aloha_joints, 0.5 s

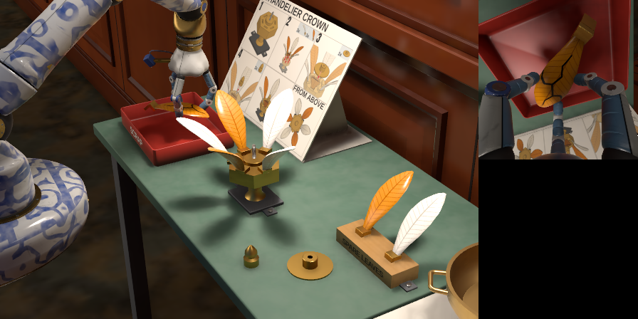R joints -13 52 23 73 -15 60 -4, 552 275 881, -7 6 -100, 76 65 -1, 59, tips 0 -42 147, 31 18 146, -30 17 146. Torso joints 527. Base. Camera -54 -1323 1694, 36 79 -49, 90 -44 -4
[-0.233, 0.906, 0.409, 1.278, -0.263, 1.048, -0.072, 0.41, 0.000, -0.042, 0.147, 0.031, 0.018, 0.146, -0.030, 0.017, 0.146, 0.527, 0.000, 0.000, 0.000]

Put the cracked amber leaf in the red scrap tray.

[-0.233, 0.937, 0.395, 1.317, -0.266, 0.961, -0.053, 0.31, 0.000, -0.028, 0.144, 0.026, 0.007, 0.143, -0.027, 0.009, 0.145, 0.527, 0.000, 0.000, 0.000]
